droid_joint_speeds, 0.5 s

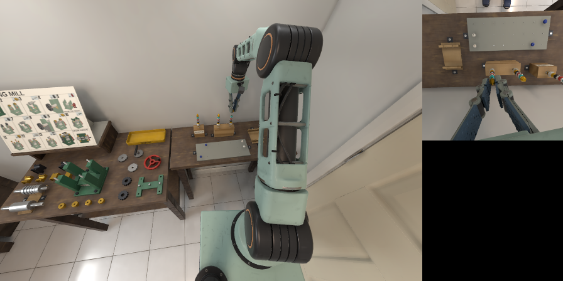R joints 5 43 8 73 -6 64 -17, 630 -1 218, 0 0 -100, -34 94 0, 13. Torso joints 414. Base. Camera -4 134 733, 62 -1 -79, -2 -100 0

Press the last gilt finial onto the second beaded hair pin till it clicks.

[-0.01, 0.06, 0.00, -0.12, 0.00, 0.06, 0.00, 1.00, 0.000, 0.000, 0.000, 0.000]
